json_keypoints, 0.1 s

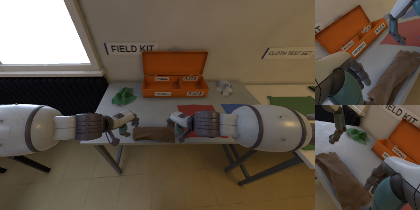R 532 -91 914, 5 5 -100, 91 41 7, 40, tips 22 29 153, 30 88 154, 6 90 154. L 534 141 924, 12 -8 -99, -88 46 -14, 39, tips 22 -30 153, 30 -88 154, 6 -89 154. Base. Head 0 45. Camera 196 0 1447, 71 0 -71, 0 -100 0
{"right": {"points": [526.2, -97.0, 1033.5, 504.7, -103.0, 911.9, 559.1, -78.2, 915.8], "thumb": [21.6, 28.6, 152.7], "index": [30.1, 88.0, 154.3], "middle": [5.8, 89.7, 154.2]}, "left": {"points": [519.6, 150.4, 1043.2, 508.5, 154.7, 920.2, 559.9, 127.5, 928.6], "thumb": [21.8, -29.6, 152.8], "index": [30.0, -88.1, 154.1], "middle": [5.7, -89.3, 154.3]}, "base": [0.0, 0.0, 0.000], "head": [0.001, 0.786]}

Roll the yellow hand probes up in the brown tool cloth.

{"right": {"points": [533.1, -90.3, 1021.4, 499.9, -99.7, 903.2, 552.1, -80.8, 900.1], "thumb": [21.7, 30.3, 153.0], "index": [30.0, 85.5, 154.7], "middle": [5.8, 86.4, 154.6]}, "left": {"points": [525.0, 145.5, 1040.0, 508.1, 152.0, 918.4, 555.9, 129.4, 922.1], "thumb": [21.8, -35.2, 151.9], "index": [30.0, -83.5, 153.8], "middle": [5.7, -86.0, 154.0]}, "base": [-0.1, 0.0, 0.000]}
